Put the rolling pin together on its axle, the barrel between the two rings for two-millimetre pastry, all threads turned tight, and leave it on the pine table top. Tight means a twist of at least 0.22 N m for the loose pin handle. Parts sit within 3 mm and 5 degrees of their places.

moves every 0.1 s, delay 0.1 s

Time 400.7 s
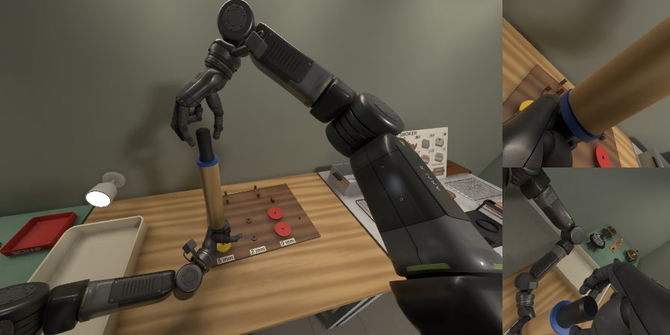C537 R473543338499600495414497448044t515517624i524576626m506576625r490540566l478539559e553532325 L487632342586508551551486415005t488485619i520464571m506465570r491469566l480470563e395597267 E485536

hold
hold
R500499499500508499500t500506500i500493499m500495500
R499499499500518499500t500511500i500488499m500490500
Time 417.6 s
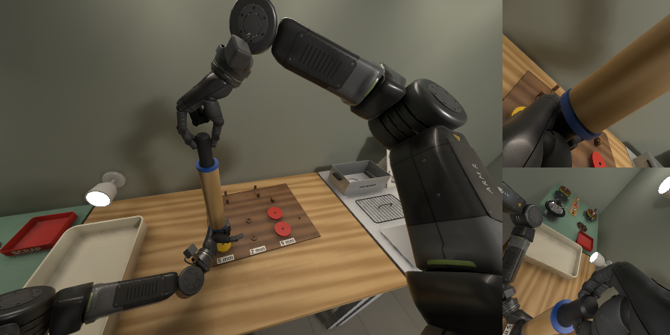C537 R475544333498600503400498503023t514529624i523567625m505566625r490540558l479540553e570526321 L487631343586504551551496414013t487492619i520464571m506465570r491469566l480470563e396600267 E485536

R501498498500511500500r499501499l500501499
R501499499500511501500
R500499499500508500500
R500499499500505500500t510538482m500479490r500502499l500501499
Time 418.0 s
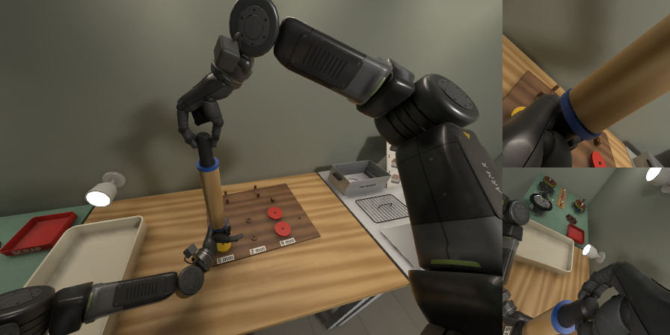C537 R475544333498600503401497516023t510528624i523566625m505566626r490541557l478541552e572524320 L487631343586504550550496414013t487492619i520464571m506465570r491469566l480470563e396600267 E485536

hold
hold
R501498498500504500500
R501498498500508500500t512539482
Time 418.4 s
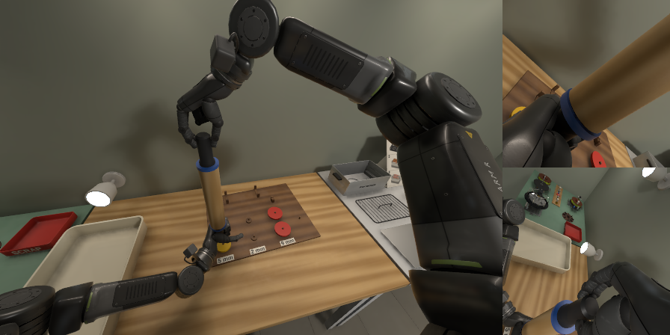C537 R475544333498600503402497519023t511528624i524566625m507566626r490543556l478542551e572524320 L487631343586504550550496414013t487492619i520464571m506465570r491469566l480470563e396600267 E485536

R501499498500510500500
R500499498500510500500e502491495
R500499498500507500500
Rt515539482m498478490 L500498499500498501500
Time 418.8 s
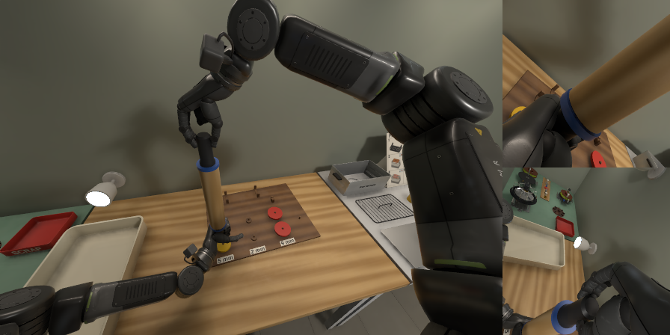C537 R475544332498600503405497530022t509528624i524565625m507567626r490543556l478542551e573522319 L487631343586504550550496414013t487492619i520464571m506465570r491469565l480470562e396600267 E485536

R500499499500499500500 L500498499500499501500
Rt517539481
hold
hold
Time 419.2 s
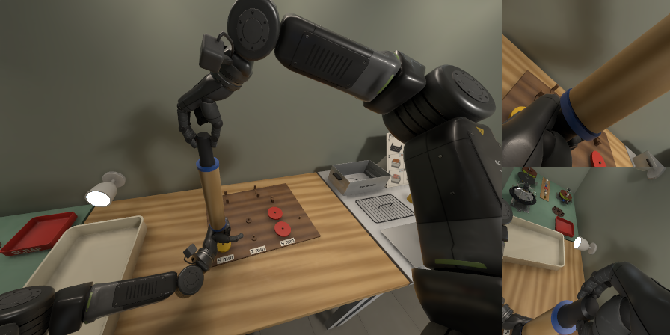C537 R475544333498600503404497529022t510528624i524565625m506566626r490543556l478542551e573521318 L487631343587504550550496414013t487492619i520464571m506465570r491469565l480470562e396600267 E485536

hold
Rt511527490i497487496m500485494
Rt503506499i499497499m500496499
Rt500499500i500501500m500501500
Rt500499500i500502500
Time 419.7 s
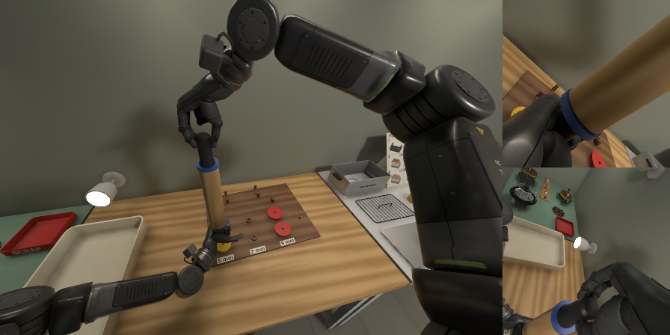C537 R475544332498600503404497529024t509527624i524566625m506567626r490543556l478542551e573521318 L487631343586504550550496414013t487492619i520464571m506465570r491469565l480470562e396600267 E485536

Rt501499500i500502500m500502500
Rt501499500i500502500m500503500
Rt502493500i500507500m500506500r500499502l500499501
Rt504487500i499512500m500511500r500500504l501498505
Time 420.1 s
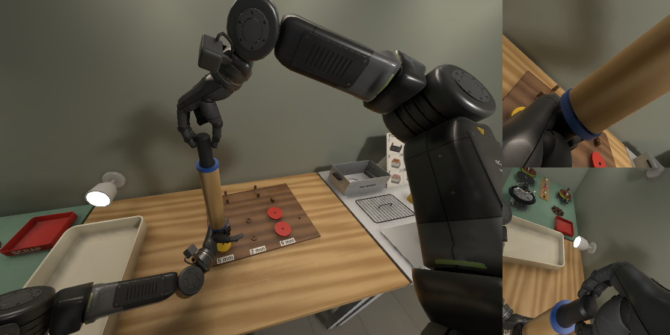C537 R475544332498600503405497530029t510525624i525569625m506570626r490543556l478542551e573521318 L487631343586504551551496414013t487492619i520464571m506465570r491469566l480470563e396600267 E485536

Rt504486500i499514500m500513499r500499504l500499503
Rt503491500i499508500m500509499r500498506l501498504
Rm500504500r500498505l501498503 L500498499499501501500
Rr500499505
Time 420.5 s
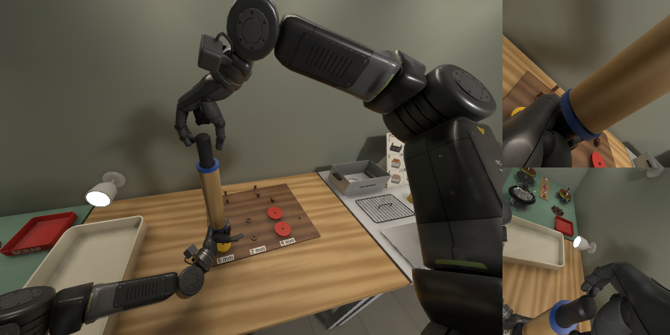C537 R475544332498600503405497530056t514511624i524582625m506582625r490541562l478539556e573521318 L487631343586504551551496414013t487492619i520464571m506465570r491469566l480470563e396600267 E485536

R501495498t501500500r500500502l500500502
R501484498r500500502 L500498499499500502500
R504474499499501501500l500500501
R513472501496503505500l500500501
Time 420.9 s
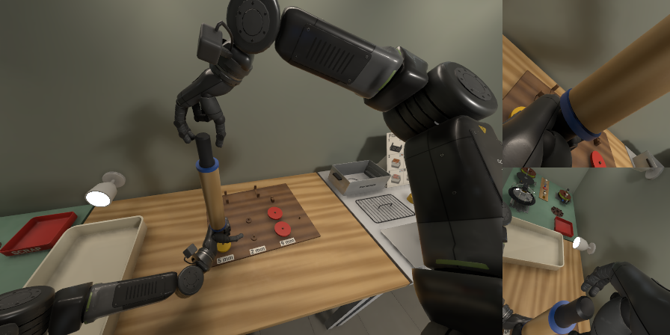C537 R475540332498600503405497530057t515511624i524582625m506583626r490540566l478539558e573520318 L487631343587504550550496414013t487492619i520464571m506465570r491469566l480470563e396600267 E485536

R523478504493506510500
R531488508490508513500
R534496509489508514500
R534499509488508514500l501500501e541523492
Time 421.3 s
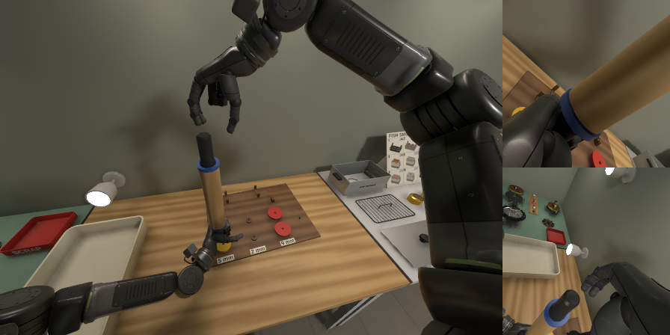C537 R483533335484599493408488539057t515511624i524582625m506583626r490540566l478539559e580522317 L487631343586504550550496414013t487492619i520464571m506465570r491469566l480470563e396599267 E485536

R533500508488508514500
R532501507489509514500
R529504506489509514500
R524509504488508515500
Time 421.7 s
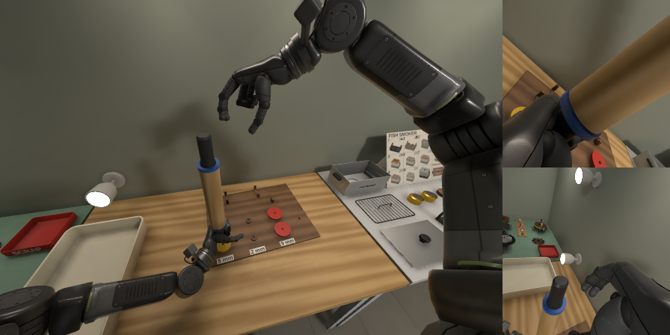C537 R495534338464591481417478551057t515511624i524582625m506583626r490540566l479539560e596532313 L487632343587504550550496414013t487492619i520464571m506465570r491469566l480470563e396600267 E485536

R517516503488508515500
R509524501489508514500
R504529499489508514500
R501532498488508514500
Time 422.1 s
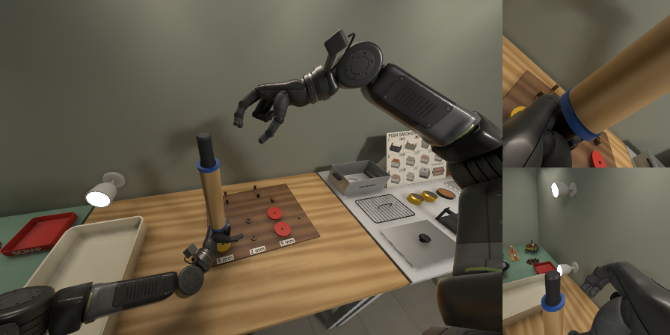C537 R501541339444578473429472564057t515511624i524582625m506583626r490540566l479539560e607543307 L487632343586505550550496414013t487492619i520464571m506465570r491469566l480470563e396600267 E485536

R501532497488509514500
R501532497489509514500
R501532497489508514500e517517483
R501532497489508515500e514515483
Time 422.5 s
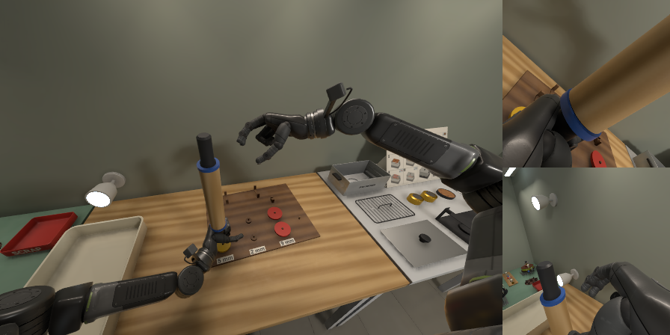C537 R501553339427561469443470576057t515511624i524582625m506583626r490540566l479539560e615553301 L487632343587505550550496414013t487492619i520464571m506465570r491469566l480470563e396600267 E485536

R500533496488508515500
R500533496488509514500
R500532496489508514500
R501530496490508514500
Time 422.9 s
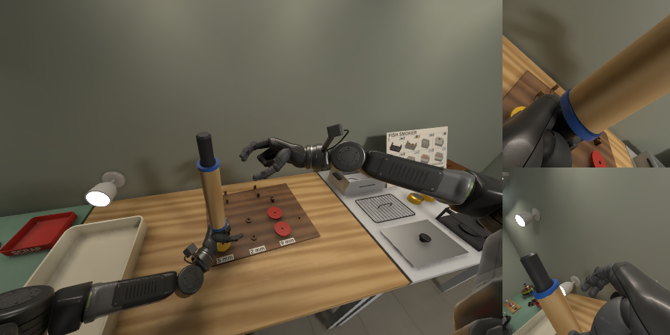C537 R501565338414540470458474587057t515511624i524582625m506583626r490540566l479539560e620559295 L487631343586505550550496414013t487492619i520464571m506465570r491469566l480470563e395599267 E485536

R500529497490508513500
R500526497491507511500
R499524497492506510500
R499523496492505510500
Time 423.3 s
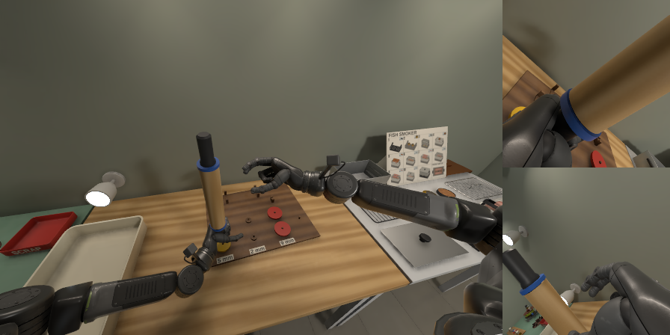C537 R501576338405521475471479593057t515511624i524582625m506583626r490540566l479539560e622570291 L487631343586505550550496414013t487492619i520464571m506465570r491469566l480470563e395599267 E485536

R496527496491506511500
R493531496490507512500
R487534495489508512500
R482534495490508512500
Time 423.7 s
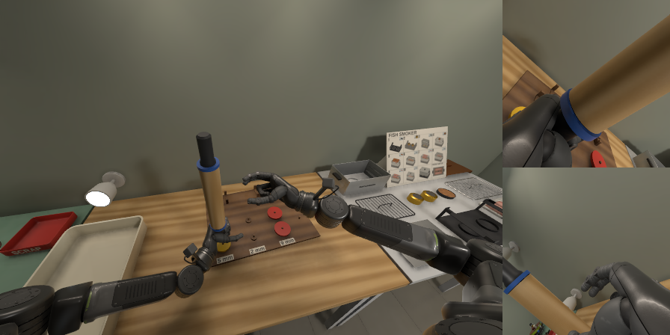C537 R499586337402504482482487597057t515511624i524582625m506583626r490540566l479539560e619589285 L487631343587505550550496414013t487492619i520464571m506465570r491469566l480470563e395599267 E485536

R481529495492506510500
R484522496494504507500
R490512497497502504500
hold
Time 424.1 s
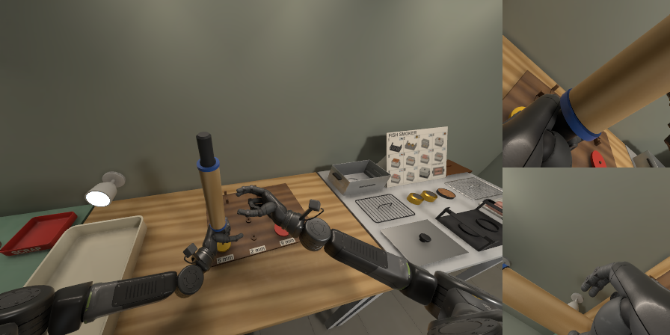C536 R493596336401490490490496599057t515511624i524582625m506583626r490540566l479539560e610609278 L487631344586504550550496414013t487492619i520464571m506465570r491469566l480470563e396599267 E485536

hold
hold
Ri500501500
Rt500496501i500505501m500502500r500499503
Rt500488501i499513501m500510500r500498518l501497508
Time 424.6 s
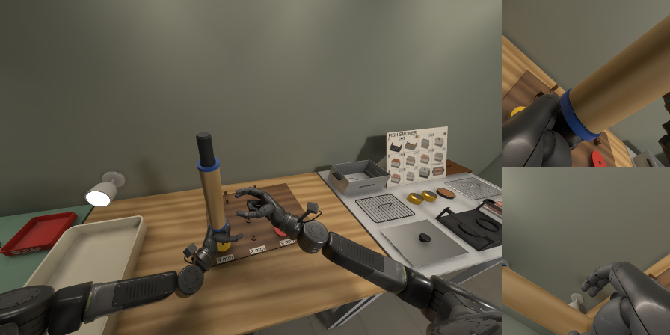C537 R492597336401489490490496599057t515511624i524582625m506583626r490540566l479539560e608611277 L487631344586504550550496414013t487492619i520464571m506465570r491469566l480470563e396599267 E485536

Rt500481500i498519500m499518501r497519546l499506533
Rt500482498i498517498m498520500r496556552l495535547
Rt500488498i498510498m498514499r496562536l490563534
Rr500548509l493555512
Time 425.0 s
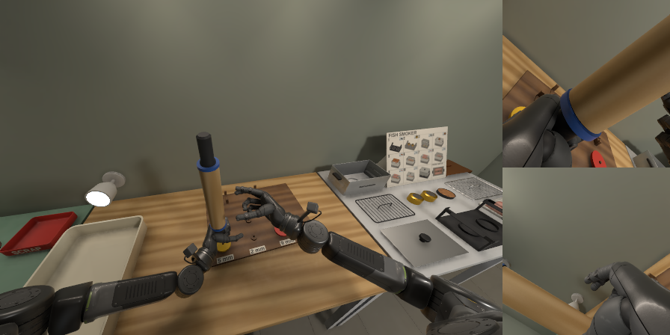C537 R492597336401489490490496599093t515493624i522602625m505599627r488557613l478544593e608611277 L487631344586504550550496414013t487492619i520464571m506465570r491469566l480470563e396599267 E485536

Rr501520498l497533494
Rr501509498l501513494
R497499499t500504501i500493501m500495500r500498499l501496502
R491498498t500510501i500487501m500490500r500490500l501495502
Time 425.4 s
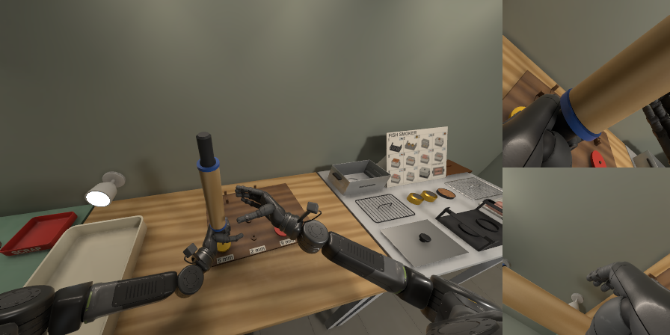C537 R492597336401489490490496599096t515488623i521606624m504606625r487605622l472600605e608611277 L487631344586504550550496414013t487492619i520464571m506465570r491469566l480470563e396599267 E485536

R484498497499500500500t500514501i500486501m500488500r500489500l500491504
R480497497t500512500i500495500m500488500r500489500l500497501
R479497497t500505500i500496500m500495500r500496500l500497501e487502514
R481497497500500501500t500502500i501500500m500499500r500496500e487504511
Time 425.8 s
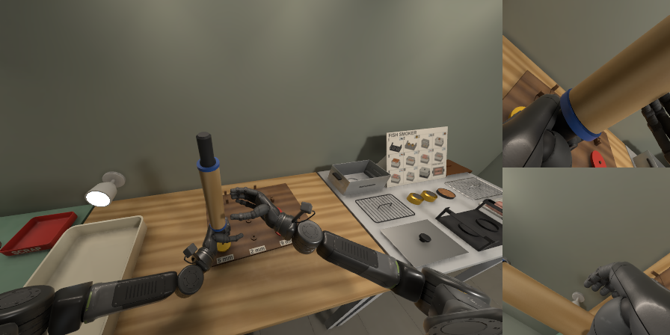C537 R487597336401489490490497599076t515501624i521591626m504593625r487593622l472593608e606610282 L487631344586504550550496414013t487492619i520464571m506465570r491469566l480470563e396599267 E485536

R484497497t500509500i500495500m500499500e489503510
R488498497t500501500i500501500m500499500e492501510
R490498498t500506500i500497500m500497500e494500509
R490498498t500497500i500501500m500498500l501498501e494500508
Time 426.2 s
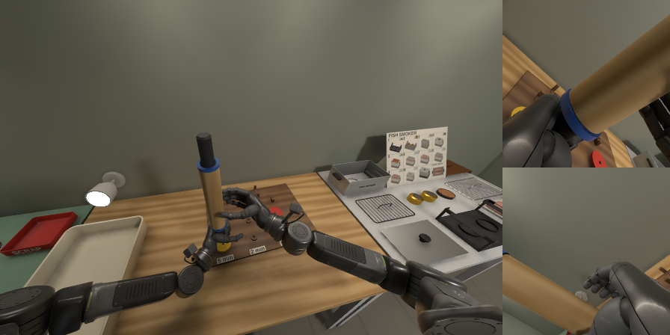C536 R481596335401488490490497599067t515508624i521589626m504591625r487590622l472592608e601612286 L487631343587504550550496414013t487492619i520464571m506465570r491469566l480470563e396600267 E485536

R490498498m500499500e493500507
R490498498l500499500e493500507
R491498498l500501500e494500506
R492497498t500499500e495500506
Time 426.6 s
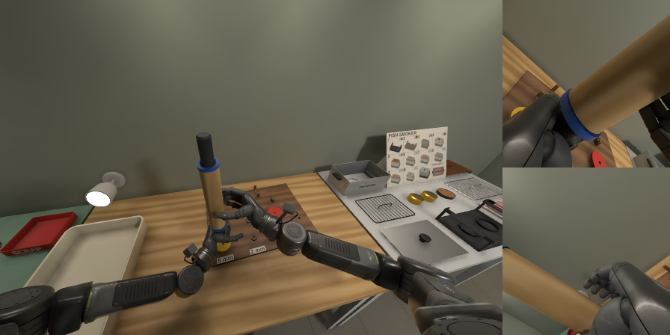C536 R477596335401488490490497599069t515505624i521590626m504589625r487590622l473590609e599612289 L487631344586504550550496414013t487492619i520464571m506465570r491469566l480470563e396599267 E485536

R494498498l500501500e496500504
R497498498e498500502
Re500500501
hold
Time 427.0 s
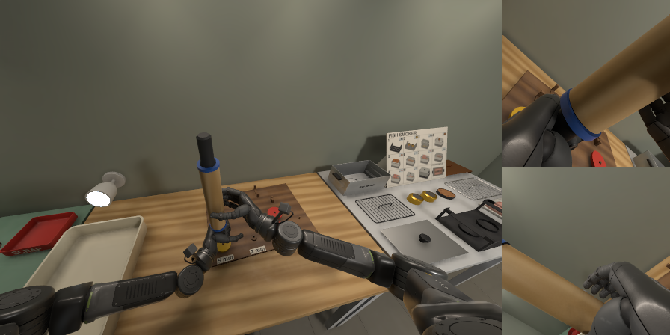C536 R475596334401488490490497600070t515505624i521590626m504589625r487590622l473591608e597612290 L487631344586504550550496414013t487492619i520464571m506465570r491469566l480470563e396600267 E485536

hold
Rt500502500i500499500m500498500r500499500l500499500
Rt500507500i500494500m500493500r500493500l500493501
Rt500512500i500489500m500488500r500489500l500488501
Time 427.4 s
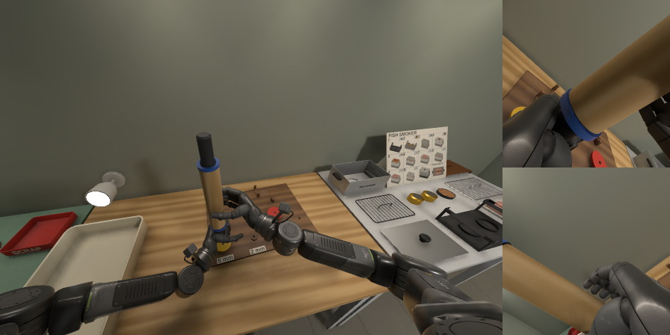C537 R475595334401488490490497599068t515505624i521589626m504588625r487589622l473590609e597612290 L487631344586504550550496414013t487492619i520464571m506465570r491469566l480470563e396599267 E485536

Rt500512500i500489500m500488500r500488500l500488500
Rt500511500i500489500m500488500r500488500l500490500
Rt500505500i500488500m500488500r500488500l500490500
Rt500497500m500501500r500500499l500489500
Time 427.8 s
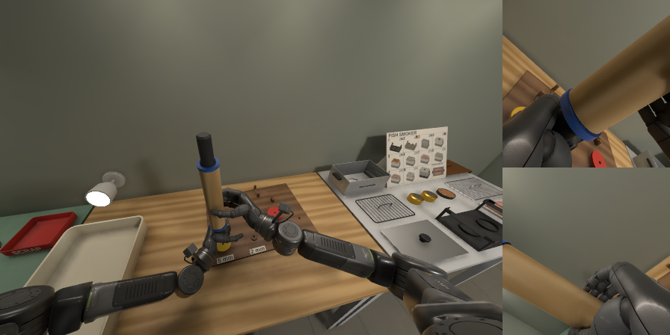C537 R475595334401488490490497599046t515515625i521576626m504576626r487576622l473575609e597612290 L487631344586504550550496414013t487492619i520464571m506465570r491469566l480470563e396599267 E485536

Rt501510499i500498499m500499499r500498499l500499500
Rt502526495i500495498m500498498r500497499
Rt504538490i499490496m500492497l500503500
Rt503533492i499486497r501496499l500499500
